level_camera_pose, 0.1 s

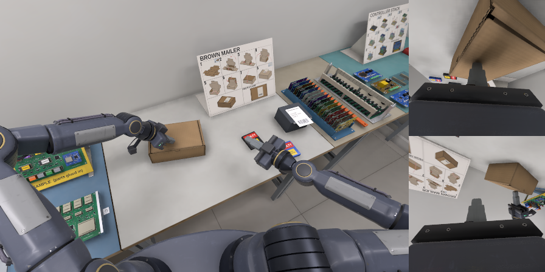R 169 594 444, -63 23 75, -65 38 -66, 0. L -136 648 482, 47 82 33, -57 0 82, 0. Base. Head -10 52. Camera 1544, 0 79 62, 100 0 0
R542648361437523575435538434000 L466662370547582533443500582000 B500500500 E500500

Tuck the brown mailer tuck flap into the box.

R559650367436523573439543434035 L466664370 E499500
